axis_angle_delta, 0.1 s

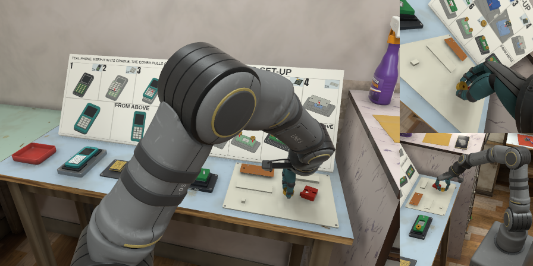R 502 -114 43, -1 0 -100, 93 36 -1, 17, tips 13 23 104, 20 52 105, 5 53 105. Base. Camera -111 -244 504, 75 47 -46, 53 -85 -1

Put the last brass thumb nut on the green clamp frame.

position: -0.6 4.1 1.2; rotation: 0.01 -0.01 1.00 29.0; gripper: 0.2; thumb: 0.1 1.6 -0.5; index: -0.1 -0.7 -0.2; middle: 0.0 -0.8 -0.3
base: 0.0 0.0 0.0
